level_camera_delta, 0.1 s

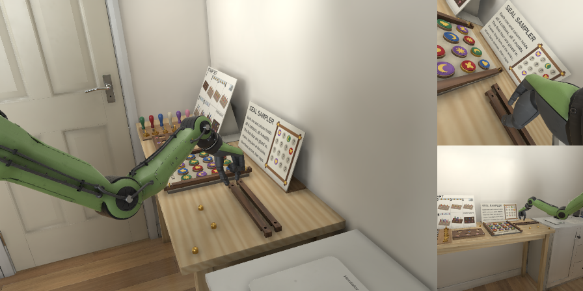R 8 493 902, 11 99 -11, 75 -1 66, 14, tips 16 26 125, 15 67 126, 6 43 74, -10 40 65. Base. Camera 561, -3 39 92, 100 7 0

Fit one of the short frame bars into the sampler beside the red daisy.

R522499484505516503501t500500500i501499500m500500500r500500500 B500500500
